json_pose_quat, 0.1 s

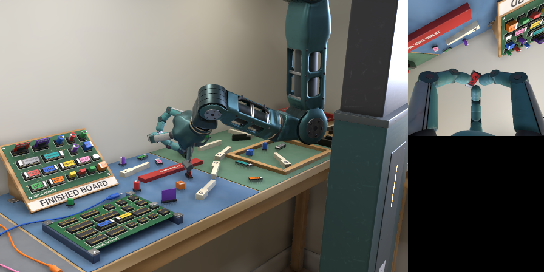R 392 150 124, 96 0 -28, 24 55 80, 17, tips 0 -21 136, 13 8 136, -13 7 135. Base. Camera -404 1022 469, 57 -77 -28, -80 -60 2
{"arm": {"position": [0.392, 0.150, 0.124], "rotation": [0.526, 0.379, 0.706, 0.284], "gripper": 0.017, "thumb": [0.000, -0.021, 0.136], "index": [0.013, 0.008, 0.136], "middle": [-0.013, 0.007, 0.135]}, "base": [0.000, 0.000, 0.000]}

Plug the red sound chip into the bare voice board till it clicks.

{"arm": {"position": [0.387, 0.208, 0.117], "rotation": [0.496, 0.230, 0.792, 0.271], "gripper": 0.013, "thumb": [0.000, -0.018, 0.135], "index": [0.013, 0.005, 0.136], "middle": [-0.013, 0.005, 0.136]}}
